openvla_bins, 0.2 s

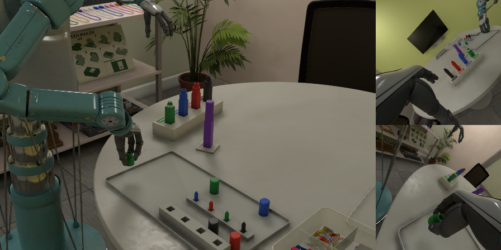R -165 91 1321, -2 89 45, 40 -40 82, 20, tips 15 28 124, 21 64 125, 4 63 125. L -116 -354 1839, 17 94 28, -73 -7 68, 96, tips 15 12 123, 21 -106 124, 4 -106 125. Base. Camera 747, 2 -89 -45

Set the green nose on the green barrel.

138 101 143 130 82 105 14 128 128 128 128 128 128 128 128 128 128 128 128 128 128 128 255 128 128 128 128 128 128 128 128 128 128 128 128
